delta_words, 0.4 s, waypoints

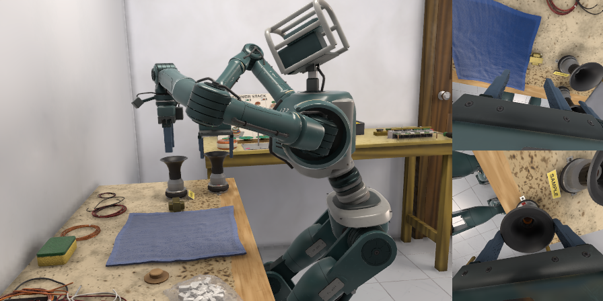R -46 285 1334, 0 100 0, -100 0 8, 93. L -175 204 1109, 0 100 0, -8 0 100, 68. Base. Camera 422, -1 20 98, 100 4 0

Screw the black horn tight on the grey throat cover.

R right 2 down 2 ccw 18 open 12 L right 0 B500500500
